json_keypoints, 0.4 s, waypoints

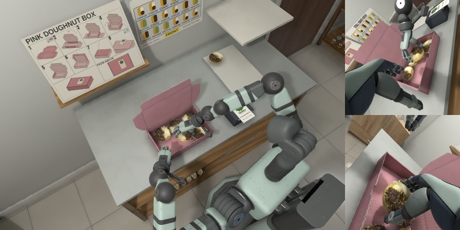R 465 98 880, 6 8 -100, 57 82 10, 73, tips 11 -4 104, 17 81 105, 3 82 105, -11 81 102. L 390 257 963, 13 -13 -98, -70 69 -18, 79, tips 13 7 104, 18 -84 106, 3 -85 106, -11 -86 102. Base. Camera 57 428 1987, 42 -28 -86, -65 -76 -7
{"right": {"points": [458.1, 88.5, 999.4, 439.1, 59.6, 875.5, 491.5, 135.5, 884.4], "thumb": [10.5, -3.6, 104.1], "index": [17.4, 81.3, 105.2], "middle": [2.9, 82.0, 105.1], "ring": [-10.5, 80.8, 102.0]}, "left": {"points": [374.3, 272.3, 1081.2, 355.9, 291.3, 954.2, 424.5, 222.9, 972.3], "thumb": [12.6, 6.6, 104.4], "index": [17.5, -84.3, 105.8], "middle": [3.4, -84.9, 105.8], "ring": [-10.9, -86.0, 102.0]}, "base": [0.0, 0.0, 0.000]}

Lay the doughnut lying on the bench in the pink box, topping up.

{"right": {"points": [453.6, 87.7, 948.1, 435.5, 59.8, 824.3, 485.9, 134.0, 833.0], "thumb": [10.3, -2.4, 104.2], "index": [17.5, 81.7, 104.8], "middle": [3.0, 80.6, 105.2], "ring": [-10.6, 80.6, 102.0]}, "left": {"points": [375.0, 272.1, 1081.0, 356.6, 290.9, 954.1, 425.0, 222.7, 972.1], "thumb": [12.7, 6.4, 104.6], "index": [17.6, -86.4, 105.3], "middle": [3.3, -84.4, 105.7], "ring": [-10.8, -86.2, 102.0]}}
